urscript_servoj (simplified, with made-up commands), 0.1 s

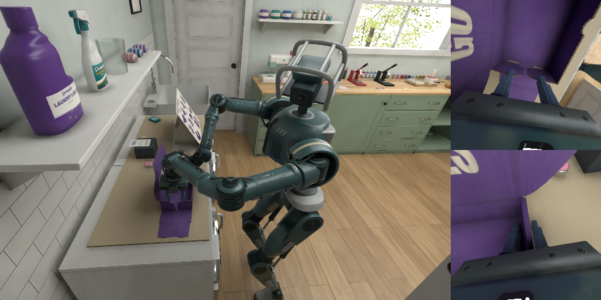R joints 93 20 -124 97 40 -65 97, 566 -104 891, 69 -13 -72, 1 -98 18, 25. L joints 87 22 -95 73 89 -83 -39, 545 105 935, 1 -1 -100, -100 1 -1, 48. Torso joints 419. Base. Camera 415 829 1671, -9 -83 -55, -100 8 4
right: servoj([1.6309, 0.3422, -2.1613, 1.6885, 0.6913, -1.1357, 1.6946])
right: rq_move(198)
left: servoj([1.5143, 0.3873, -1.6536, 1.2790, 1.5503, -1.4412, -0.6825])
left: rq_move(143)
set_torso([0.419])
set_base([0.000, 0.000, 0.0000])

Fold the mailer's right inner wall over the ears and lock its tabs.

right: servoj([1.5929, 0.3210, -2.1823, 1.6566, 0.6287, -1.1412, 1.7400])
left: servoj([1.4991, 0.3840, -1.6620, 1.2720, 1.5479, -1.4322, -0.6870])
left: rq_move(140)
set_torso([0.417])
set_base([0.000, 0.000, -0.0001])
